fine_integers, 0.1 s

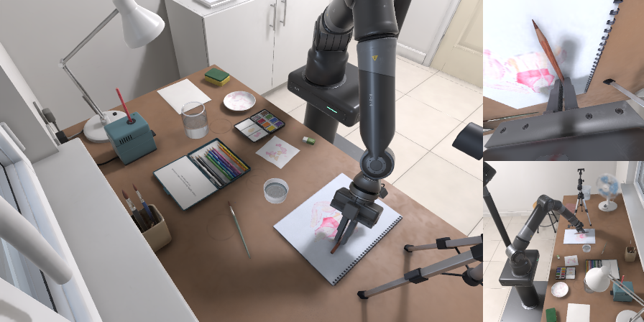R 533 489 24, 48 15 -87, -15 99 9, 7. Camera 962 636 754, -40 -53 -74, -78 63 -3
53343,48919,2361,-1630,26250,1661,654

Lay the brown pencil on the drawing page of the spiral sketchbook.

53357,48901,2366,-1626,26242,1650,2554
